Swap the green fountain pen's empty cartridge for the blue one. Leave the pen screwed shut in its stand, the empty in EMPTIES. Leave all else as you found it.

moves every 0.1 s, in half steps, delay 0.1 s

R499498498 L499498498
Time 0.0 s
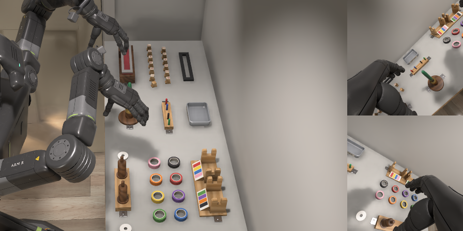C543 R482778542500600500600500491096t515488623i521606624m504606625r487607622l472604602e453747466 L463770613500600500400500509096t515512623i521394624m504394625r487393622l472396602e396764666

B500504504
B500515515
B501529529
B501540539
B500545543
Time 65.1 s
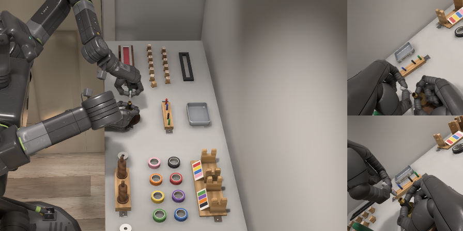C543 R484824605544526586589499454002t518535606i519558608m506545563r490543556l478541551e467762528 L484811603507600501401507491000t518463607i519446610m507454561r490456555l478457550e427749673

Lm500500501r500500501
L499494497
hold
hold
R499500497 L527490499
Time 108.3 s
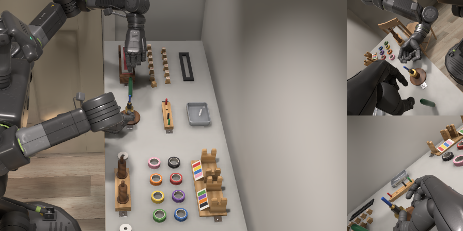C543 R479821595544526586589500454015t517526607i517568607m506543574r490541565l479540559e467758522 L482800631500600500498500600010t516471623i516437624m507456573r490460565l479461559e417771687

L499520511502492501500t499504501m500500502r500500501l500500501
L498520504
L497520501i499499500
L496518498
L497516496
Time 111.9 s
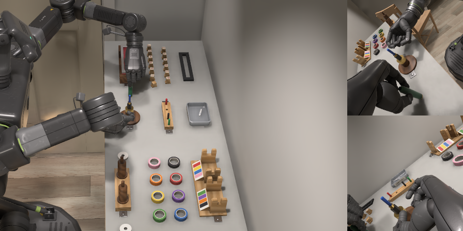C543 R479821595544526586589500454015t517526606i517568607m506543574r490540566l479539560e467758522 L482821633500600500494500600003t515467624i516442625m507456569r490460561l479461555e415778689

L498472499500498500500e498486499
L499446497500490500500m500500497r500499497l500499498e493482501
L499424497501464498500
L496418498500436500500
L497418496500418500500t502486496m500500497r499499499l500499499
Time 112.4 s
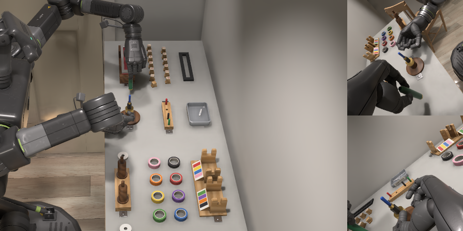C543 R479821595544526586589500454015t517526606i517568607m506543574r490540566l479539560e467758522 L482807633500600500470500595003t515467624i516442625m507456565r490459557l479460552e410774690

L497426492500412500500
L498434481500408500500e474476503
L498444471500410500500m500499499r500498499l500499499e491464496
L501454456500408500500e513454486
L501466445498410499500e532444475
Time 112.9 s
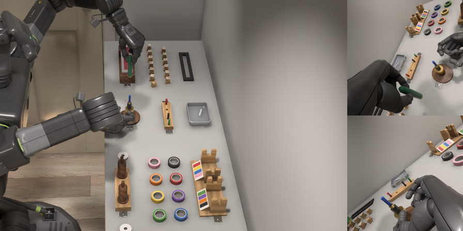C543 R479821595544526586589500454015t517526606i517568607m506543574r490540566l479539560e467758522 L482791628500600501410500544003t515467624i516442625m507455562r490457556l478458551e406766690

L501478436498408499500
L500488429500408500500
L499494422500414500500
L500498420498424499500e576418410
L499508431498450499500e558442423
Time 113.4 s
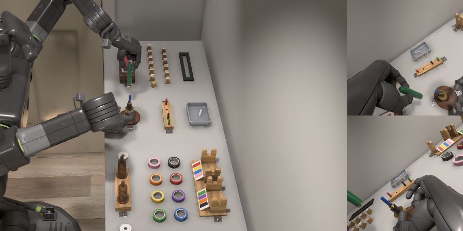C543 R479821595544526586589500454015t517526606i517568607m506543574r490540566l479539560e467758522 L482789610500600500405500469003t515466624i516442625m507455562r490457556l478458551e424746673

L500512449500478500500e538468447
L498510472
hold
L497500496
hold
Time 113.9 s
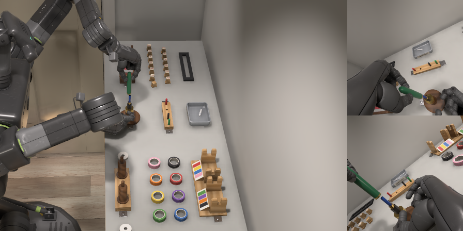C543 R479821595544526586589500454015t517526606i517568607m506543574r490540566l479539560e467758522 L482791603500600500408500460003t515466624i516442625m507455562r490457556l478458551e429742666

Lt503485495i503515494
L502502496t503484495i503516494
L504508497498500499500t503484494
L501516498
L498522499
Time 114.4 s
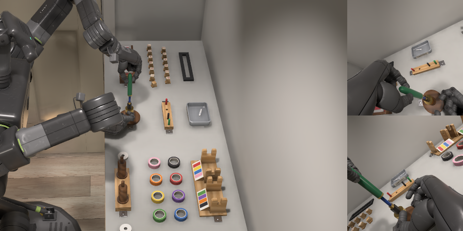C543 R479821595544526586589500454015t517526606i517568607m506543574r490540566l479539560e467758522 L483793603500600499408500460003t516466624i517442625m507455562r490457556l478458551e430743666

L496526498
L496532498
L499524497
L499516497500502500500
L496510498500516500500
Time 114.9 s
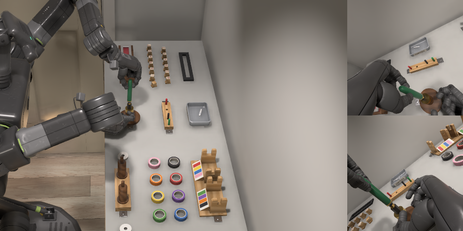C543 R479821595544526586589500454015t517526606i517568607m506543574r490540566l479539560e467758522 L483800603500600499408500460003t516466623i517442625m507455562r490457556l478458551e432745667

L496506498501532498500
L499504497501556498500e471530544
L499504497500576500500
L499504497500592500500
L497500496500598500500
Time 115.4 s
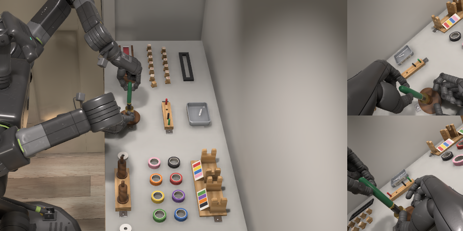C543 R479821595544526586589500454015t517526606i517568607m506543574r490540566l479539560e467758522 L483802602500600500401500514003t516466623i517442625m507455562r490457556l478458551e425755678

L497500496500600500500e473552538
L499500497500596500500
L499498497498570499500
hold
L499498497501508498500
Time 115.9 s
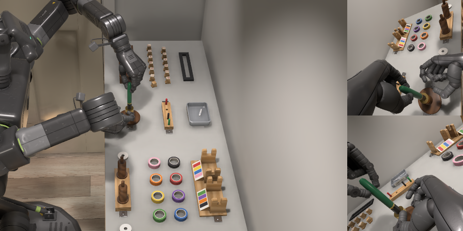C543 R479821595544526586589500454015t517526606i517568607m506543574r490540566l479539560e467758522 L483802602500600499431500572003t516466623i517442625m507455562r490457556l478458551e422765683

hold
hold
L496500498500508500500
L496502500500520500500
L496502500502548501500e520536500
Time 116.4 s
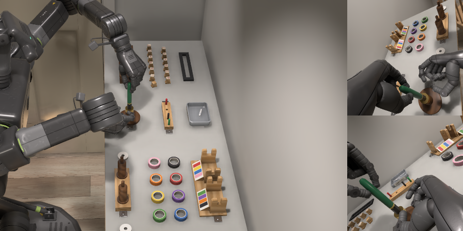C543 R479821595544526586589500454015t517526606i517568607m506543574r490540566l479539560e467758522 L483802602500600499436501577003t516466623i516442625m507455562r490457556l478458551e422765683

L496502498502578501500e543560489
L499502497502600501500
L498502499500610500500
L496502498500614500500
L497502496500616500500e574506437
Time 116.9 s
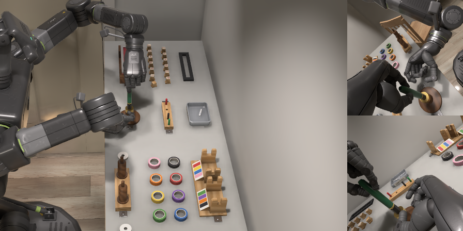C543 R479821595544526586589500454015t517526606i517568607m506543574r490540566l479539560e467758522 L483802602501600500516500599003t516466623i516442625m507455562r490457556l478458551e436776676

L499502497502616501500e572492428
L498502499502614501500
L498502499502608501500e560492424
L499502497502600501500e543468432
L497502496503590499500e522422440
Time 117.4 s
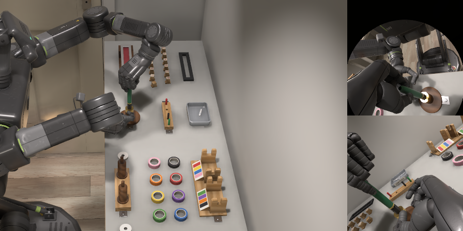C543 R479821595544526586589500454015t517526606i517568607m506543574r490540566l479539560e467758522 L483802602500600499591500542003t516466623i516442625m507455562r490457556l478458551e452772658

Re502500501 L497502496503588499500e504386435
L498502499503588499500e492378428
L500500500502576501500e489404433
L500500500502544501500
hold
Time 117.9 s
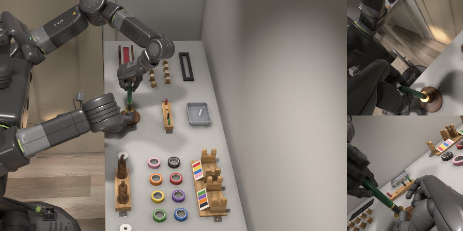C543 R479821595544526586589500454015t517526606i517568607m506543574r490540566l479539560e467758522 L482802602500600500598500478003t517466623i516442625m507455562r490457556l478458551e451749644

hold
hold
L498498499t500491497i501511496
L496496498501492498500t500498500i500502500e496492500
L498496499501456498500t500501500i500499500e488494516
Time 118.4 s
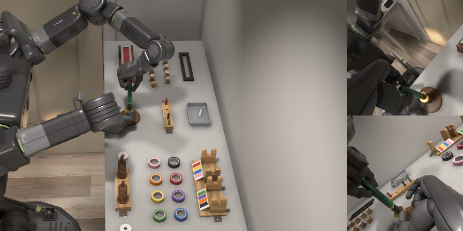C543 R479821595544526586589500454015t517526606i517568607m506543574r490540566l479539560e467758522 L482802602500600500598500479004t516467624i516442625m507455562r490457556l478458551e450748644

L499496497500416500500t500501500i500498500e482498534
L498498499500394500500t500501500i500498500
L497498501500390500500t501502500i500497500e465524579
L496496498500390500500t500505500i499494500m500501503r500502502l500501502e462550595
L498496499498390499500m500500504r500501504l500501503e455556596
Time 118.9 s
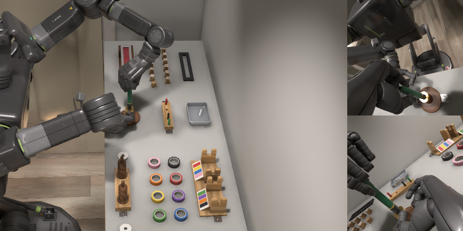C543 R479821595544526586589500454015t517526606i517568607m506543574r490540566l479539560e467758522 L483802602500600501578500562009t516470624i516437625m507455563r490457556l478458551e443752659

L498496499498390499500t499503500m500501508r500502507l501502506
L496498498500390500500m500501504r500501506l501501503e425500571
L497496496501388498500m500500503r500500504
L497496496501390498500m499501504r500500502l500500502e419474546
L497496496498394499500r500500502
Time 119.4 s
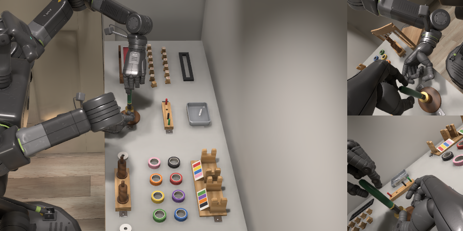C543 R479821595544526586589500454015t517526606i517568607m506543574r490540566l479539560e467758522 L483802603500600501490499600014t516473624i515433625m507456570r490459563l478460556e425753676

L499498497498400499500e433452511
L499498497498404499500m500500502r500500502l500500502
L497496496501410498500r500501501
L497496496501416498500
L497498496500420500500m500499501l501501501e476428451
